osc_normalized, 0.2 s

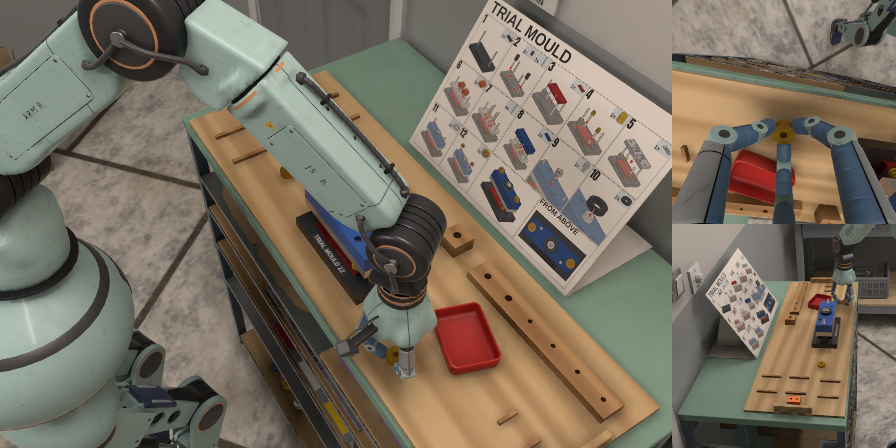R 181 -515 43, 0 0 -100, 65 76 0, 22, tips 0 -19 146, 16 9 146, -17 10 146. Base. Camera -225 -749 848, 51 42 -75, 62 -79 -2

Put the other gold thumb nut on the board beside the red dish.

[0.002, 0.002, -0.079, 0.000, 0.000, 0.000, 0.90, 0.000, -0.017, 0.004, 0.018, 0.012, 0.005, -0.011, 0.011, 0.001, 0.000, 0.000, 0.000]
